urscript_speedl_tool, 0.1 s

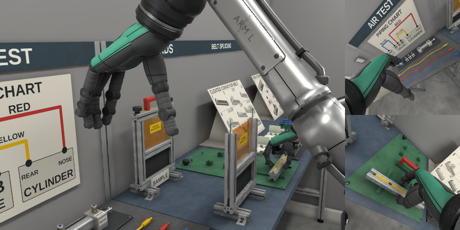R 375 438 1122, 0 100 0, -86 1 51, 37, tips 15 22 124, 24 73 125, 7 74 125, -10 40 66, -21 39 60. L -54 105 439, 0 100 0, 85 0 -52, 96, tips 15 12 123, 21 -106 124, 4 -106 125, -13 -107 122, -28 -104 102. Base. Camera 465, 0 21 98, 100 2 0

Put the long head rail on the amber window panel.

speedl(in_tool([0.000, 0.002, 0.006, 0.00, 0.00, 0.00]), a=5) # right
rq_move(152) # right
set_thumb([0.000, 0.000, 0.000]) # right
set_index([0.000, 0.000, 0.000]) # right
set_middle([0.000, 0.000, 0.000]) # right
set_ring([0.000, 0.000, 0.000]) # right
set_little([0.000, 0.000, 0.000]) # right
speedl(in_tool([0.000, 0.000, 0.000, 0.00, 0.00, 0.00]), a=5) # left
rq_move(0) # left
set_thumb([0.000, 0.000, 0.000]) # left
set_index([0.000, 0.000, 0.000]) # left
set_middle([0.000, 0.000, 0.000]) # left
set_ring([0.000, 0.000, 0.000]) # left
set_little([0.000, 0.000, 0.000]) # left
set_base([0.000, 0.000, 0.00])
